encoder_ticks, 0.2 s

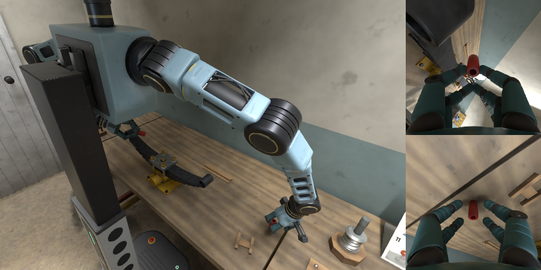R joints 38 74 -102 62 -31 32 -19, 303 -530 64, 17 25 -96, -82 57 1, 35, tips 19 -26 131, 19 26 131, -19 26 131, -19 -26 131. L joints -66 71 -19 121 -138 -32 -1, 195 186 214, 62 -68 -39, 54 1 84, 17, tips 19 16 130, 19 -17 131, -19 -6 127, -19 5 127. Torso joints 930. Base. Camera -245 -627 740, 64 56 -52, 66 -75 2
2483,2885,889,2748,1699,2409,1827,35,19,-26,131,19,26,131,-19,26,131,-19,-26,131,1292,2854,1831,3428,479,1680,2040,17,19,16,130,19,-17,131,-19,-6,127,-19,5,127,930,0,0,2048

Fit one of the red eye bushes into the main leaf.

2482,2886,889,2749,1700,2409,1826,35,19,-26,131,19,26,131,-19,26,131,-19,-26,131,1305,2760,1723,3305,466,1489,1896,2,19,-1,123,19,9,118,-19,7,120,-19,-8,119,930,0,0,2048
